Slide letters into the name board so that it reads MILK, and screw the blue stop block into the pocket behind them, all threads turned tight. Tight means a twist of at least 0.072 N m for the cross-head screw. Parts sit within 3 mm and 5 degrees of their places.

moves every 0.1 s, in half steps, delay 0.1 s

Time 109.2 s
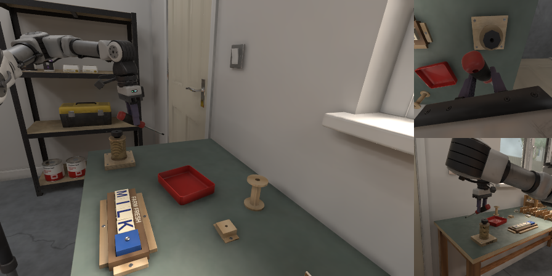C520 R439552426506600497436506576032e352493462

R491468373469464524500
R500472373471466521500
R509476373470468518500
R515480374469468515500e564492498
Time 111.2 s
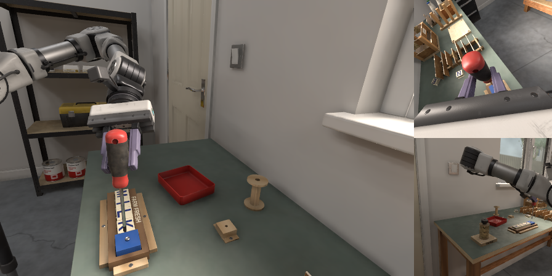C520 R466545330519559421402514487032e408489451

hold
hold
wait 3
R502508505
R502516508
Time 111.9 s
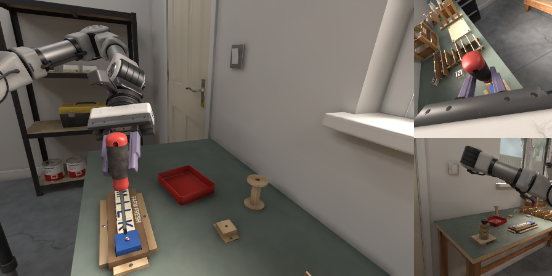C520 R466546331519559421402514487032e408489451

R502518508
R502516505
R499512502
R500510500
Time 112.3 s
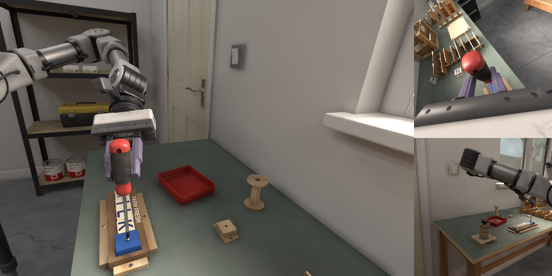C520 R467549332519559421402514487032e408491452

R500508500500510500500
R500508500500522500500
R498508499500532500500
R498506499500534500500
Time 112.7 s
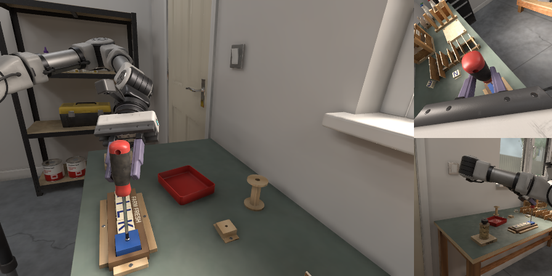C520 R466549332508559419401513500032e411502453

R498504499501536498500
R499504497501536498500
R499504497500536500500
R498504499500536500500
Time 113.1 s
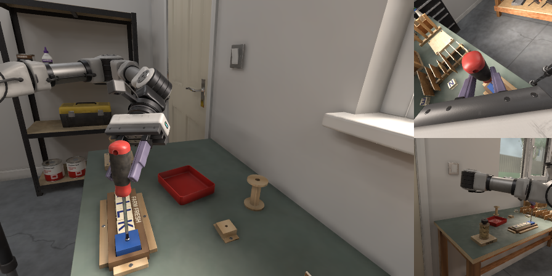C520 R466549332488559420404513524032e418512450

R498504499498536499500
R498506499499536497500
R498506499499536497500
R498506499499536497500
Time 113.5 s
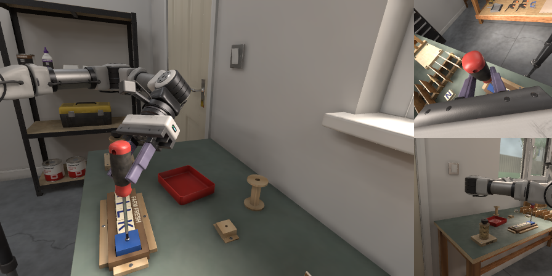C520 R466549332469559425413513547032e426518445

R498506499498538499500
R498506499498538499500
R498506499499532497500
R498506499501526498500
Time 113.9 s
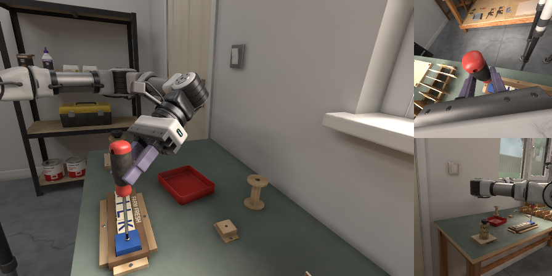C520 R466549332452558435426513566032e433520437

R501506498499516497500
R501506498499508497500
hold
hold
R501500498499496497500
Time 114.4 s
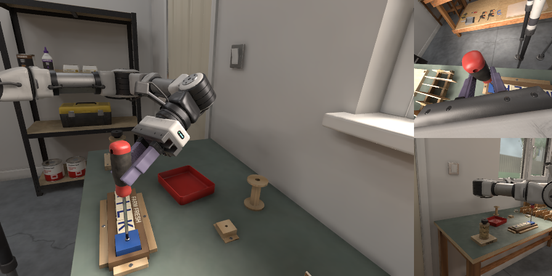C520 R465549332448558438430513570032e435520435

R500494500499490497500
R495484502
R486478506
R478480511
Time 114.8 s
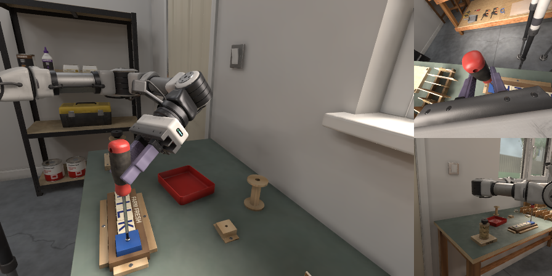C520 R465547332452559435427514567032e433519438

R476486512
R484494509
R494498503
hold
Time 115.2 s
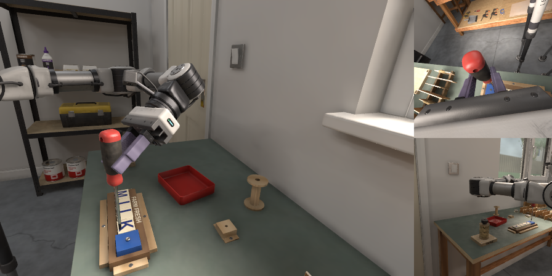C520 R461545334452559435427514567032e430519440

hold
hold
R496472507503500499500
R489448521504500497500e488460510
R474444552509504491500e463446530
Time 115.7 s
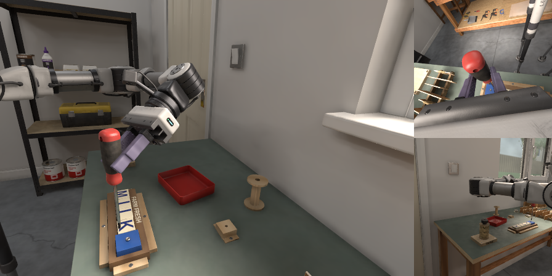C520 R460542335452560436428514568032e429515441

R463462582516508486500
R461484604522512480500
R464506610525514479500
R468518615524514476500e425468544
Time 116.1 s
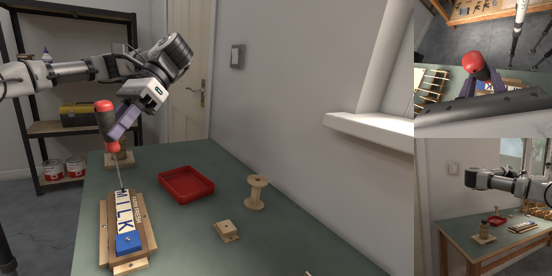C520 R453536352456572447433513573032e417506450

R469524617524514476500
R473526619525512475500
R475528618525512475500
R481528621524514472500e407492534
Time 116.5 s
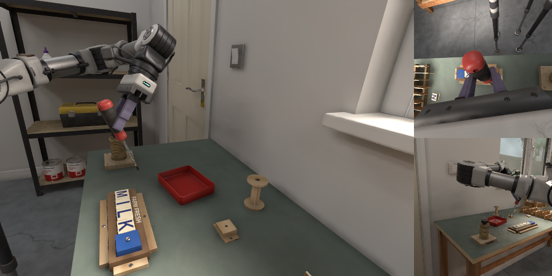C520 R447541376466587464442511581032e399503459

R484526623522514471500e403494530
R488526625523514469500
R490528626524514468500
R495532629523516465500
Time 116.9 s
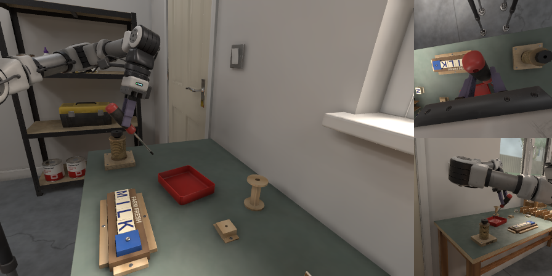C520 R444546401483597481453508588032e379504465

R499536629522516464500
R508548629522516459500
R516560627524518456500
R528572613524518451500
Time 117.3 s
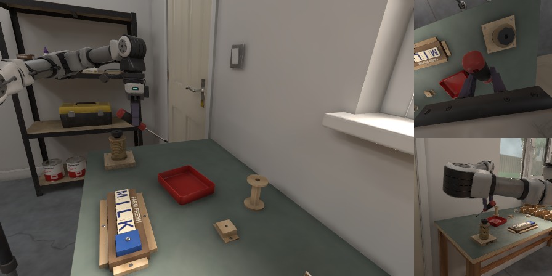C520 R445555428509600497465506594032e356515466

R540582594522520450500
R553588571517520450500
R560592550516518454500
R548594528511512463500
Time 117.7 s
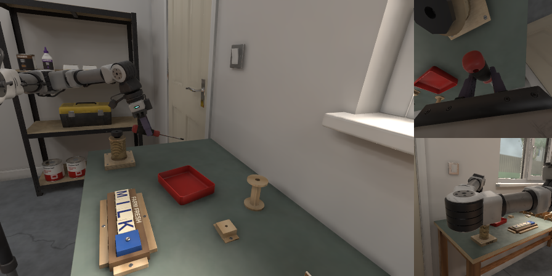C520 R454571446542591507480502598032e341535462

R532590512506508476500
R515570501502504488500
R505548498
R501524498
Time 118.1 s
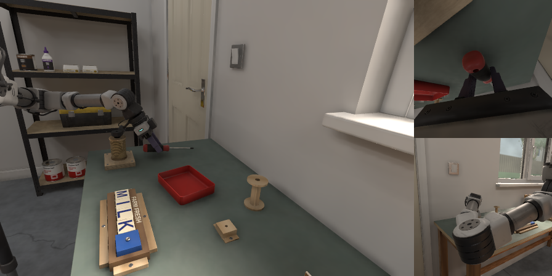C520 R459587449555583508485500599032e338546458

R501510498
hold
hold
hold
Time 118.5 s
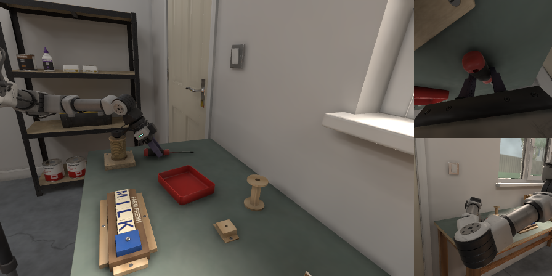C520 R459589449555583508485501599032e338547457

hold
hold
R500500500500500500524
hold
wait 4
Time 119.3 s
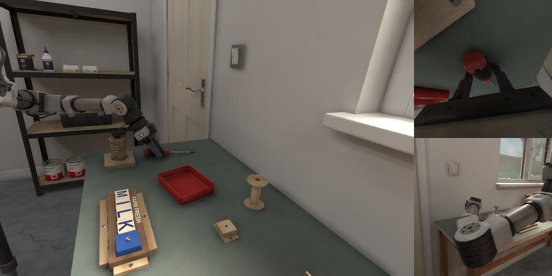C520 R459589449555583508485501599056e338547457

hold
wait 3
R500480500
R500458500e503484506
R502436501
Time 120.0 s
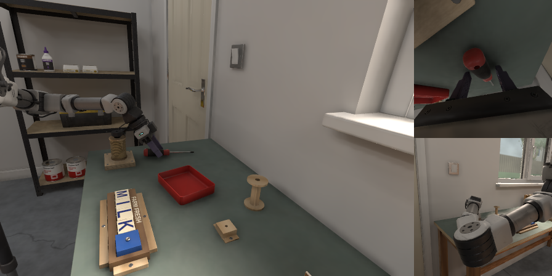C520 R459585449555583508485501599056e338545458

R502428501
R500436500
R500454500
R500476500
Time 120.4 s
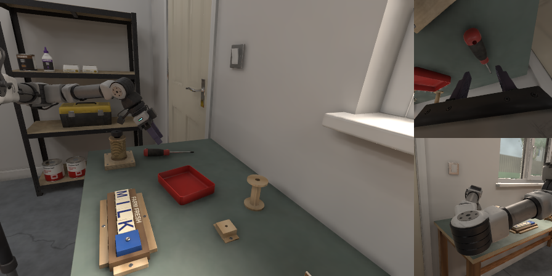C520 R459573449555583508485500599056e339538460

hold
hold
hold
hold
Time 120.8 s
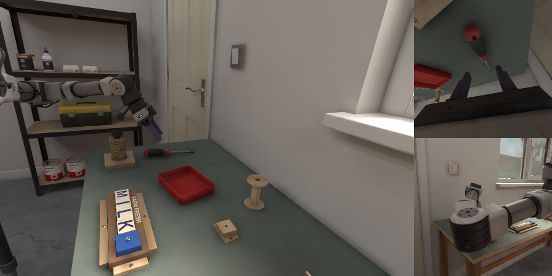C520 R459572449555583508485501599056e339537461

hold
hold
hold
hold
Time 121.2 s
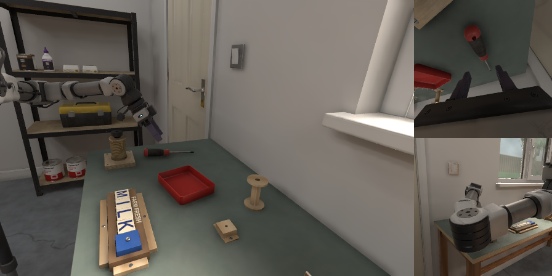C520 R459572449555583508485501599056e339537461

hold
hold
hold
hold
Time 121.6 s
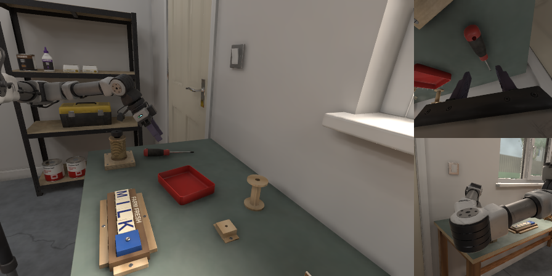C520 R459572449555583508485501599056e339537461

done
